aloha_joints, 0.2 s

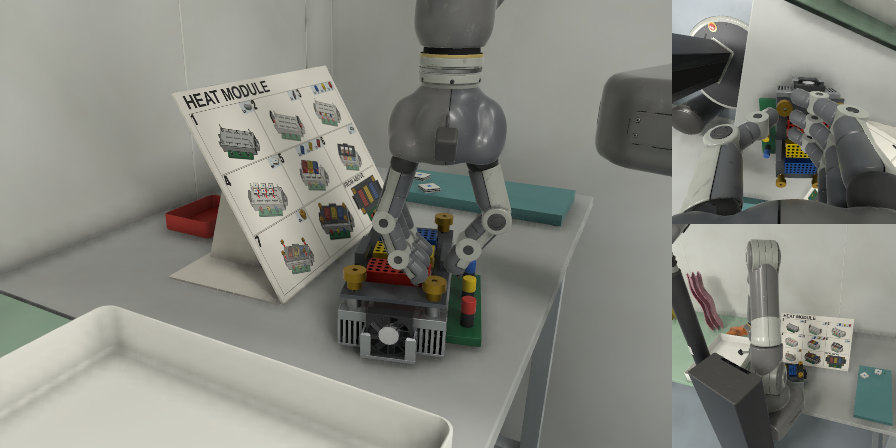R joints -26 22 26 143 -36 22 40, 263 247 121, 0 0 -100, 83 56 0, 14, tips 0 -19 176, 30 17 178, 0 18 178, -30 17 178. Torso joints 846. Base. Camera -67 699 361, 69 -64 -35, -68 -73 0
[-0.451, 0.383, 0.454, 2.504, -0.625, 0.381, 0.695, 0.09, 0.000, -0.019, 0.176, 0.030, 0.017, 0.178, 0.000, 0.018, 0.178, -0.030, 0.017, 0.178, 0.846, 0.000, 0.000, 0.000]

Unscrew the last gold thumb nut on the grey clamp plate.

[-0.491, 0.417, 0.408, 2.497, -0.656, 0.349, 0.736, 0.09, 0.000, -0.020, 0.176, 0.030, 0.018, 0.178, 0.000, 0.018, 0.178, -0.030, 0.018, 0.178, 0.846, 0.000, 0.000, 0.000]
